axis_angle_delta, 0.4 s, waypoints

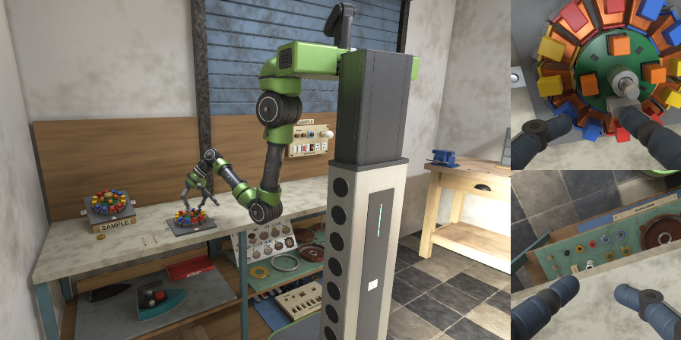R 266 -479 98, 0 1 -100, 24 97 1, 66, tips 0 -21 146, 12 104 128, -12 21 147. L 448 424 77, 2 11 -99, 21 97 11, 73, tips 0 26 145, 12 -104 128, -12 -25 146. Base. Camera -701 752 519, 85 -48 -23, -49 -87 -1

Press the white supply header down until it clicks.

right position: 0.1 0.1 0.1; gripper: 6.6; thumb: 0.0 0.0 0.0; index: 0.0 0.0 0.0; middle: 0.0 0.0 0.0
left position: 0.0 0.0 0.8; rotation: -0.97 0.23 -0.09 1.9; gripper: 7.2; thumb: 0.0 0.0 0.1; index: 0.0 0.0 0.0; middle: 0.0 0.0 0.0
base: 0.0 0.0 0.0
